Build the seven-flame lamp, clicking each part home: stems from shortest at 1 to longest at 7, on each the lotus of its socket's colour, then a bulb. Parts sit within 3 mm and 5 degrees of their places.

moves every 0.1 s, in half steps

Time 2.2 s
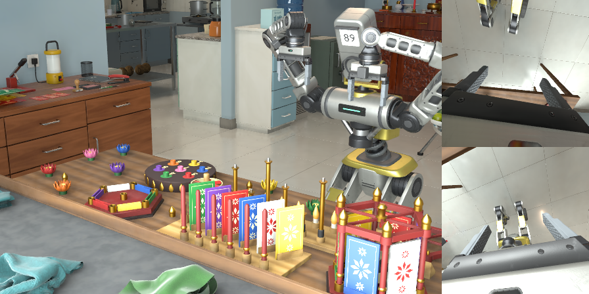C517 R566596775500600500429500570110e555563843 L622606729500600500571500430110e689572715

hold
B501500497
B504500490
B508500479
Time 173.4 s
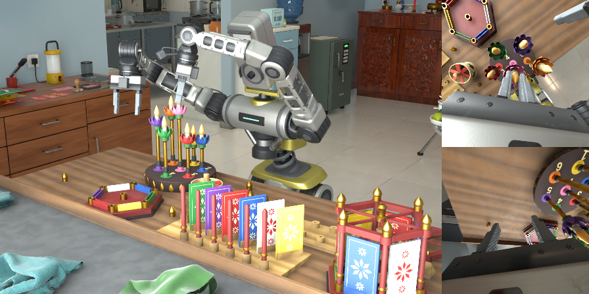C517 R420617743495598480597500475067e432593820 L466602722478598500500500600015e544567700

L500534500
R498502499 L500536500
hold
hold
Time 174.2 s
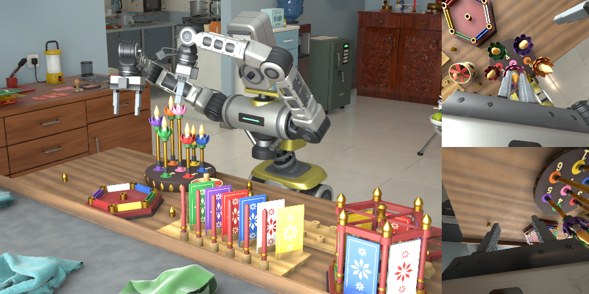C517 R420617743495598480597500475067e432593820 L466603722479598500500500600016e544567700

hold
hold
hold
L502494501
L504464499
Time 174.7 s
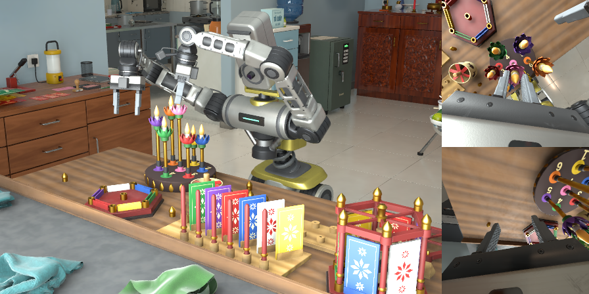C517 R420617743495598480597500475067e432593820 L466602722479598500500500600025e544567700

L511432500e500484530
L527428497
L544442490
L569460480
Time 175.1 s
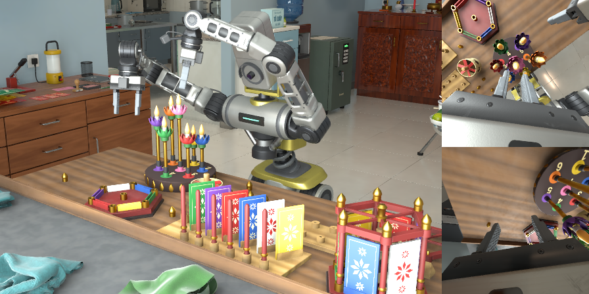C517 R420617743495598480597500475067e432593820 L471589721479598500500500600025e547564703

L590472475500500500540
L596484475500500500540
L588494479500500500527
L566502483
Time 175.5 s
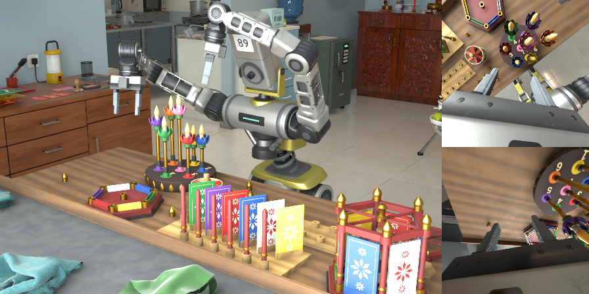C517 R420617743495598480597500475067e432593820 L491585716478598500500500600070e564562695

L543504488499500497500e540500489
L521504495
L506502500501500498500
hold
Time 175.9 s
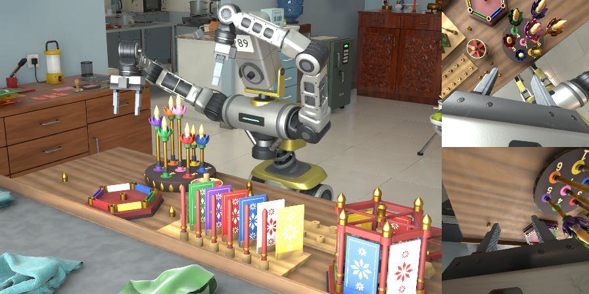C517 R420617743495598480597500475067e432593820 L497585714479598500500500600070e570562693

L498500499
hold
hold
hold
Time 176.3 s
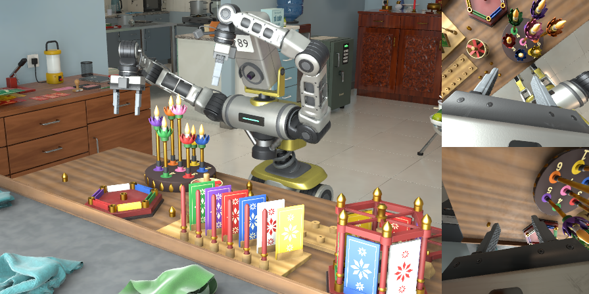C517 R420617743495598480597500475067e432593820 L496585714479598500500500600070e570562693

hold
hold
hold
hold
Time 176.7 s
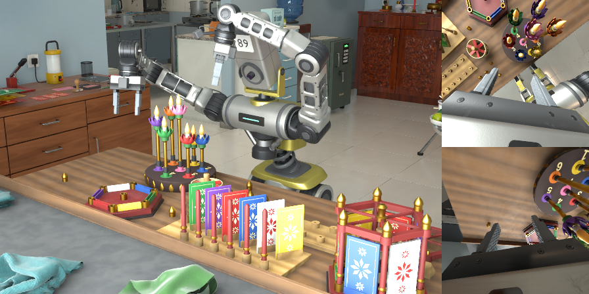C517 R420617743495598480597500475067e432593820 L496585714479598500500500600070e570562693

done
